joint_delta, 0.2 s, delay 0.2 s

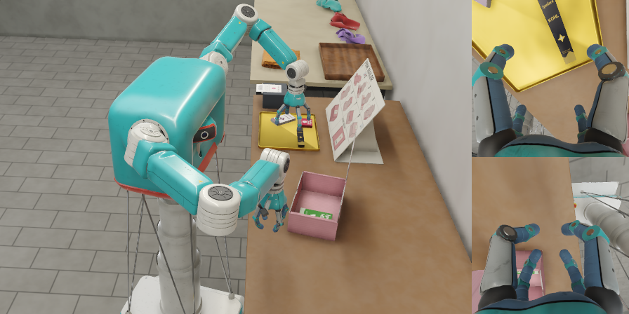R joints 78 55 -77 121 -94 83 128, 375 -177 150, 1 0 -100, -69 72 -1, 44, tips 0 -29 124, 29 0 123, 0 29 123, -29 0 124. L joints 41 106 -63 120 -87 60 59, 312 491 117, 1 -1 -100, 85 53 0, 120, tips 0 67 123, 66 0 123, 0 -67 123, -67 0 123. Torso joints 466. Base. Camera 584 -1329 1174, -22 80 -56, 96 28 2

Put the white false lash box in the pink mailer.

Ri501500500m500501500r500500500 L419581432385618380069499t500500500i501500500r500500500 B500500500
